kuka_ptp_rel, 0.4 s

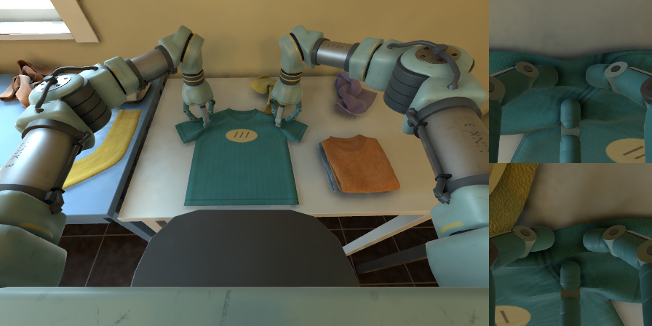R joints 93 18 -104 63 -111 96 -20, 619 -130 814, 0 0 -100, -82 -58 0, 28, tips 0 -24 145, 18 11 144, -18 10 144. L joints 84 20 -83 65 -134 112 -26, 615 142 814, 0 0 -100, 82 -57 0, 28, tips 0 23 145, 18 -10 145, -19 -11 144. Torso joints 258. Base. Head 0 54. Camera 100 0 1284, 58 0 -82, 0 -100 0

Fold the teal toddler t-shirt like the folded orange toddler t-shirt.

R: PTP_REL {A1 -0.06, A2 -0.13, A3 -0.02, A4 -0.32, A5 0.05, A6 0.02, A7 -0.21}
R: GRIP(39.6)
R: SET_thumb({thumb_x 0.0, thumb_y 6.6, thumb_z -5.4})
R: SET_index({index_x -52.2, index_y -30.6, index_z -24.5})
R: SET_middle({middle_x 52.7, middle_y -30.1, middle_z -24.5})
L: PTP_REL {A1 -0.02, A2 -0.11, A3 -0.02, A4 -0.31, A5 0.04, A6 -0.04, A7 -0.17}
L: GRIP(33.9)
L: SET_thumb({thumb_x 0.0, thumb_y -2.2, thumb_z -3.6})
L: SET_index({index_x -46.6, index_y 26.9, index_z -32.7})
L: SET_middle({middle_x 45.5, middle_y 26.3, middle_z -32.2})
